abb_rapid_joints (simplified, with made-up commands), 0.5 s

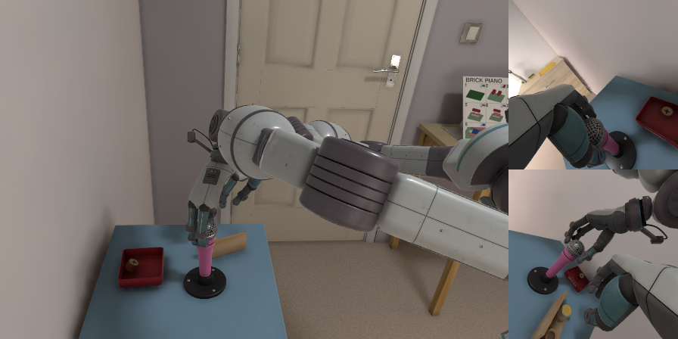R joints 72 55 -33 119 53 -62 8, 757 -230 167, 38 0 -93, 75 58 31, 31, tips 21 33 153, 33 84 154, 9 84 154. L joints 138 1 -113 72 94 -106 145, 798 -74 178, 0 -1 -100, -15 -99 1, 60, tips 21 -18 153, 30 -98 155, 6 -98 155. Torso joints 411. Camera 648 692 781, 4 -87 -48, -99 -9 6
T_ROB_R: MoveAbsJ [72.2,54.7,-32.9,118.9,52.6,-62.2,8.1], v10, fine, tool0;
T_ROB_R: g_MoveTo 30.6;
T_ROB_R: Set_thumb [20.8,32.7,153.3];
T_ROB_R: Set_index [33.4,83.5,154.1];
T_ROB_R: Set_middle [9.4,83.9,154.5];
T_ROB_L: MoveAbsJ [137.6,1.2,-112.9,71.6,94.4,-105.5,144.8], v10, fine, tool0;
T_ROB_L: g_MoveTo 59.8;
T_ROB_L: Set_thumb [21.3,-17.7,153.4];
T_ROB_L: Set_index [30.3,-97.6,154.7];
T_ROB_L: Set_middle [5.8,-98.2,154.5];
Set_torso [410.8];

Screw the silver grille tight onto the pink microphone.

T_ROB_R: MoveAbsJ [71.8,54.7,-33.0,118.9,52.5,-61.9,8.1], v10, fine, tool0;
T_ROB_R: Set_thumb [21.0,32.7,153.4];
T_ROB_R: Set_index [33.4,83.4,154.1];
T_ROB_R: Set_middle [9.5,84.0,154.6];
T_ROB_L: MoveAbsJ [134.7,-5.0,-116.4,53.7,112.5,-114.6,168.8], v150, fine, tool0;
T_ROB_L: g_MoveTo 35.0;
T_ROB_L: Set_thumb [22.6,-36.0,151.4];
T_ROB_L: Set_index [29.7,-84.3,153.8];
T_ROB_L: Set_middle [5.8,-90.7,153.6];
Set_torso [412.8];
